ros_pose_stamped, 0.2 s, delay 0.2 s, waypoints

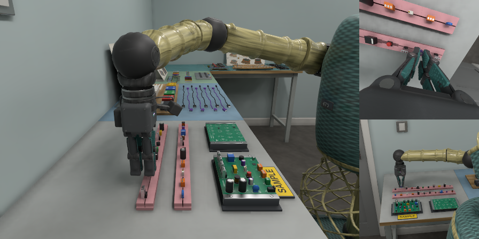R 786 291 60, 0 0 -100, 13 99 0, 9. Camera 729 772 327, -5 -95 -32, -100 5 -1
pose: {position: {x: 0.7862, y: 0.2913, z: 0.0601}, orientation: {x: 0.063, y: 0.998, z: 0.001, w: 0.000}}
gripper: {position: 0.0086}

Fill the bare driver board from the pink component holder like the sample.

pose: {position: {x: 0.7456, y: 0.2542, z: 0.0805}, orientation: {x: 0.301, y: 0.954, z: -0.002, w: -0.001}}
gripper: {position: 0.0000}
